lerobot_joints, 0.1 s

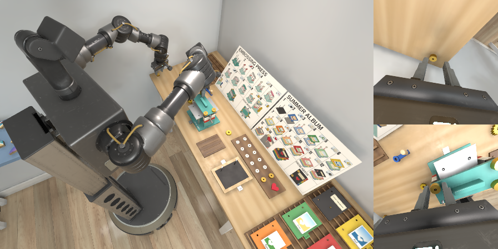R joints 97 -7 -127 55 -61 27 6, 624 -45 151, 0 0 -100, -48 -88 1, 31. L joints 89 19 -130 63 -67 2 -136, 614 362 63, 2 34 -94, -100 7 0, 38. Torso joints 802. Base. Camera 30 -571 1027, 36 41 -84, 72 -70 -4
{"right_j1.pos": 97.3, "right_j2.pos": -7.4, "right_j3.pos": -127.4, "right_j4.pos": 55.3, "right_j5.pos": -61.1, "right_j6.pos": 27.1, "right_j7.pos": 5.7, "right_grip.pos": 28, "left_j1.pos": 88.7, "left_j2.pos": 18.8, "left_j3.pos": -129.9, "left_j4.pos": 63.0, "left_j5.pos": -66.7, "left_j6.pos": 1.8, "left_j7.pos": -136.3, "left_grip.pos": 35, "t1.pos": 802.0, "forward.pos": 0.0, "left.pos": 0.0, "turn_left.pos": 0.0}

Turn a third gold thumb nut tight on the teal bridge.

{"right_j1.pos": 98.2, "right_j2.pos": -7.6, "right_j3.pos": -129.3, "right_j4.pos": 56.6, "right_j5.pos": -59.1, "right_j6.pos": 28.1, "right_j7.pos": -20.9, "right_grip.pos": 28, "left_j1.pos": 88.9, "left_j2.pos": 18.9, "left_j3.pos": -129.9, "left_j4.pos": 63.2, "left_j5.pos": -66.8, "left_j6.pos": 1.8, "left_j7.pos": -136.2, "left_grip.pos": 35, "t1.pos": 800.8, "forward.pos": -0.1, "left.pos": 0.0, "turn_left.pos": 0.0}
